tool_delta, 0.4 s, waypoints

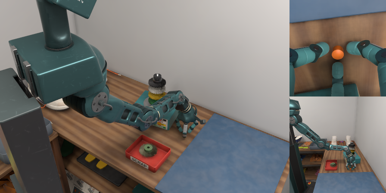R 207 1036 1090, 0 100 0, -95 0 -31, 31, tips 0 -24 152, 21 12 153, -21 12 153. Base. Camera 1839, 0 60 80, 100 0 0

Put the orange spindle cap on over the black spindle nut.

R500500504500500500483t500508500i492495500m508495500 B500500500
